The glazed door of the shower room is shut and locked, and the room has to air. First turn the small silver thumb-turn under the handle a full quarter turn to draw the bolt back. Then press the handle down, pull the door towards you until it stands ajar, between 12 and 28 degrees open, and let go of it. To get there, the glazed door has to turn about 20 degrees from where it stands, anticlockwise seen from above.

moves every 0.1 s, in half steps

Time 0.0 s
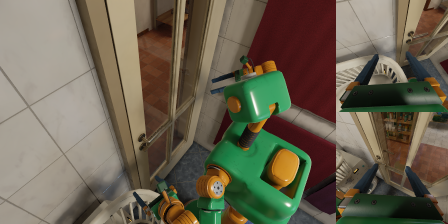C548 R552649422416552513522513597080e623661430 L483672318452561563579498561080e532678260

hold
R500496500 L500494500
R500482500e500482500 L500482500e500482500
R500464500e500464500 L500466500e502464501
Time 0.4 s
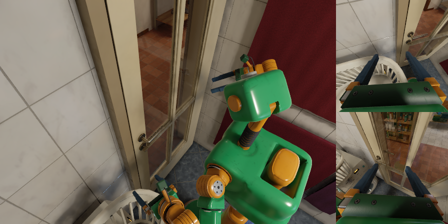C548 R552646422416552513522513597080e624659430 L483669318452561563579498561080e531677260

R500452500e500452500 L500452500e500452500
R501446498e506444496 L501446498e496448498
R501448498e506446496 L501448498e496450498
R500454500e501454498 L500454500e498454499
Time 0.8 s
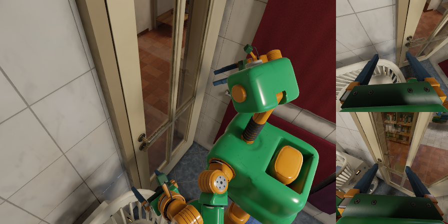C548 R552635422416552513522513597080e625648429 L483658318452561563579498562080e530666260

R500466500e493468506 L502466501e504464502
R500482500e490484508 L502482501e510480502
hold
hold
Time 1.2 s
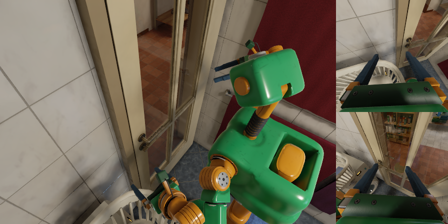C548 R552632422416552513522513597080e623644430 L483655318452561563579498562080e532661260

hold
hold
L497516521502502492460
L493536543502506481460
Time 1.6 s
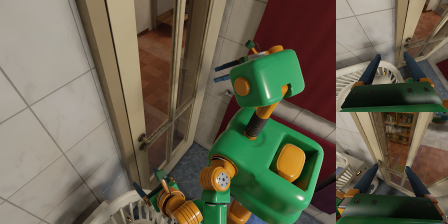C548 R552632421416552513522513597080e623644430 L483657320455562564579495561057e531661260

L493554563504508471467
R499500502 L492564574508506464500
L495572577507504461500
L500574577507504461500
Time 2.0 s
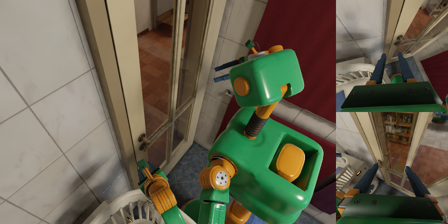C548 R552632422416552513523513597080e623644430 L481669334472568568578475557035e525656260

L502574576507502461500
L505574575507500461500
L506576573507498461500
L508578572506494463500
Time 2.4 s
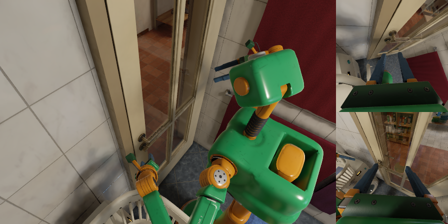C548 R552632422416552513523513597080e623644430 L482685350493569572569451554035e512649264

L511582571506492463500
L516582571506490463500
L516584571506486463500
L516584569505484465500
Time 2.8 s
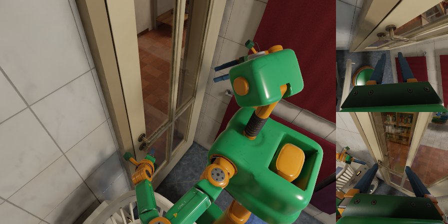C548 R552632422416552513523513597080e623644430 L485704367509566575546431556035e497646275

L518586570504480467500e437506583
L519584568504474471500e450522589
L520582566503470475500e457518599
L522578563504466478500e465516609
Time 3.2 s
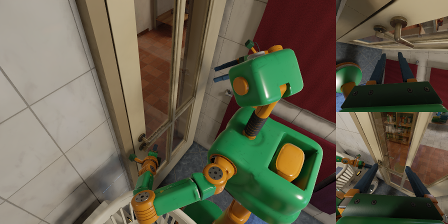C548 R552632422416552513523513597080e623644430 L490721382509562578520422560035e486650294

L515568553504464486500e478520609
L510560544503460493500e494534594
L508550535501458498500e504542572
L508542526501458503500e513554552
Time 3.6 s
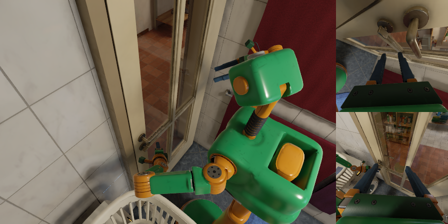C548 R552632422416552513523513597080e623644430 L492733391490560579499420560035e483657313

L506534516504460506500e520562533
L502526510505460509500e528568522
L498518504508462512500e532566512
L496512498509464513500
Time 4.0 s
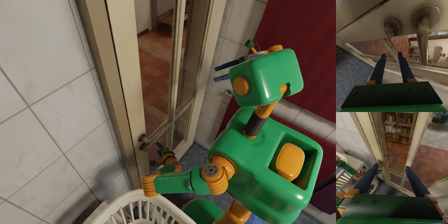C548 R552632422416552513523513597080e623644430 L492738394464555576489417555035e489670318

L493508492514464513500
L492504488517466515500
L490502484519470516500
L487502481524472515500
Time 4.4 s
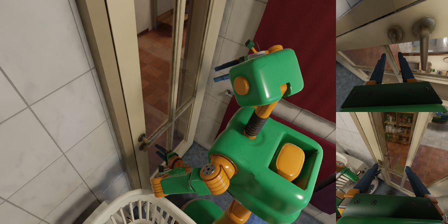C548 R552632422416552512522513597080e623644430 L490739392442541571487410541035e497681321

L485502475526476514500
L484502473531478514500
L483502470534482513500
L486504469534488511500
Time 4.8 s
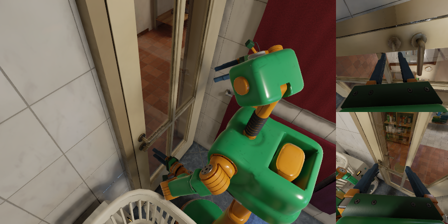C548 R552632422416552513522513597080e623644430 L486739387429518568492402517035e506689321

L488504474529492509500
L490504480522494506500
L493502486512496503500
hold
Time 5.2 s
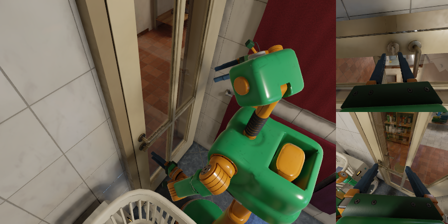C548 R552632422416552512522513597080e623644430 L484740384426506567495400503035e513693321

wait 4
L500500496
hold
L500500496
hold
hold
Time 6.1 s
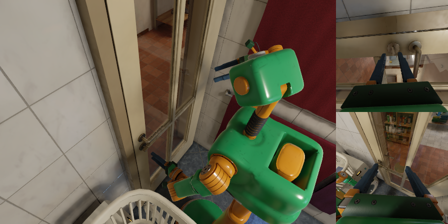C548 R552632422416552512522513597080e623644430 L484740384426506567495400504035e513693321

L488498512500502500496
L475498526498502499492
L464498534
L462498535500502500496
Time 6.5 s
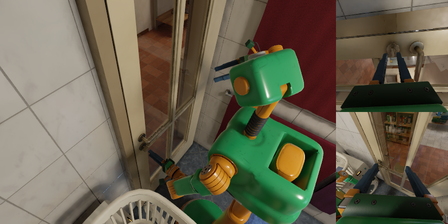C548 R552632422416552513522513597080e623644430 L480740389427507568495400505027e512692324

L468500531
L477502522
L489502510
L497500501
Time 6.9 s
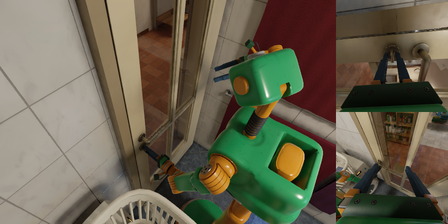C548 R552632422416552513523513597080e623644430 L474740394427506569496400504023e514692328

hold
L499500497500500500478
L499500497
hold
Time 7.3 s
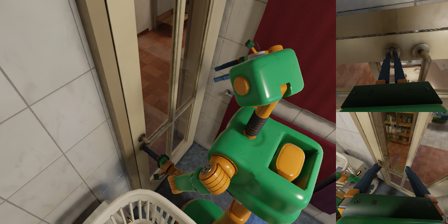C548 R552632422416552513522513597080e623644430 L474740394428506569496400504009e514692328

hold
L501500498498500499500
L501500498491500505500
L501500498483500512500
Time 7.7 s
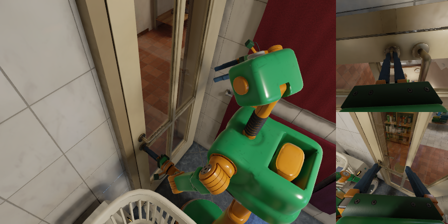C548 R552632422416552512522513597080e623644430 L474740394427506569498400506009e514692328

L501500498477500520500
L501500498473500525500
L501500498470500526500
L501500498470500526500
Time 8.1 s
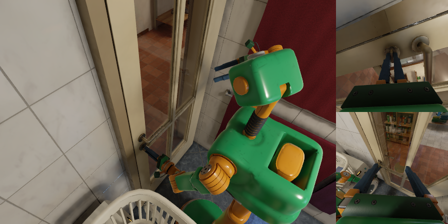C548 R552632422416552513522513597080e623644430 L474740394427505568515404523008e515692329

L501500498471500524500
L501502498471500524500
L501502498471500524500e498496510
L501502498470500526500
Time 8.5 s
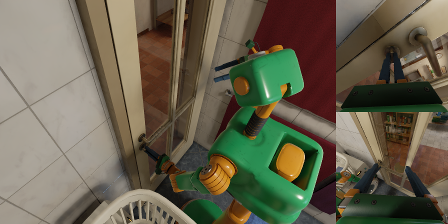C548 R552632422416552513522513597080e623644430 L474739394426505567533415542008e515692330

L501502498470502526500
L499502497469502523500
L499502497469500523500
L499502497469500523500
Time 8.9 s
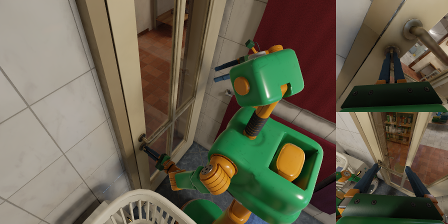C548 R552632422416552512522513597080e623644430 L475739394426506567545431557008e514691330

L499502497469500523500
L499502497469500523500
L499502497469500523500
L499502497469500523500
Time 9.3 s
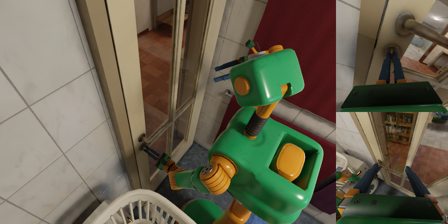C548 R552632422416552513522513597080e624644430 L474739394425507565556454569008e513691331

L500502496469502525500
L500502496469502525500
L500504496469500523500
L500504496472500522500
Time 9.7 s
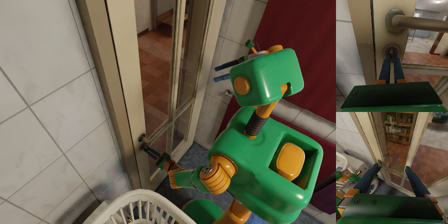C548 R552632422416552512522513597080e624644430 L474739394423508564562485577008e513691332

L500504496476500520500
L498504495479500517500
hold
hold
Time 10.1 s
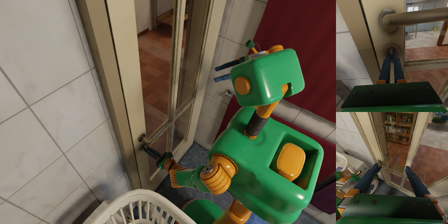C548 R552632422416552513522513597080e624644430 L475739394422508563563501578008e514691332

L498504495497502503500
hold
L499500497500500500500
hold
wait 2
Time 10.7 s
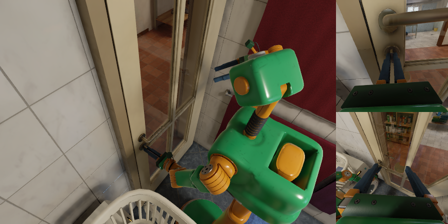C548 R552632422416552512522513597080e624644430 L474739394422508563563501578008e514691332

L501500498500500500500
hold
hold
hold
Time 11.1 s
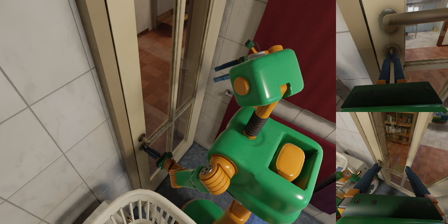C548 R552632422416552512522513597080e624644430 L474739394422508563563501578008e514691332

R501504498500498500466 L501500498500500500526
R496522500503492497500
R490544502507484494500 L503500495
R479568503510478492500 L512500484497500503500
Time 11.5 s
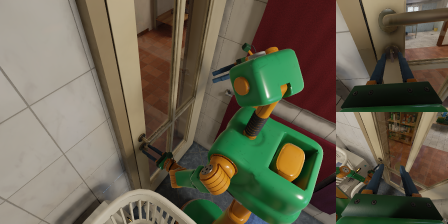C548 R550638423416554507515510598046e620649432 L475739394422508563563501578034e514691332

R471584500513472491500e457578507 L526500472e491506476
R466590497515470487500e476572491 L537500462e494508471
R463588494515470487500e497554483 L543502454500498500500e502510472
R459586492516470485500e500538485 L540516441492492503500
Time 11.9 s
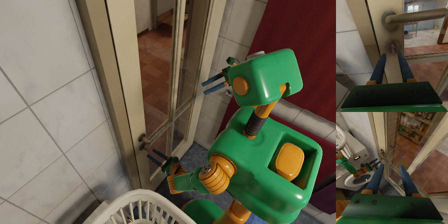C548 R542657423420560495493500600046e614664431 L483740386422509562562503578034e513692327

R456586491516470485500e496526489 L535536430484486506500
R450584490516472485500e490514498 L533544425479484508500
R446582488516472485500e480504506 L533542423479484508500e551524475
R442578487516474485500e464502512 L534534421481486507500
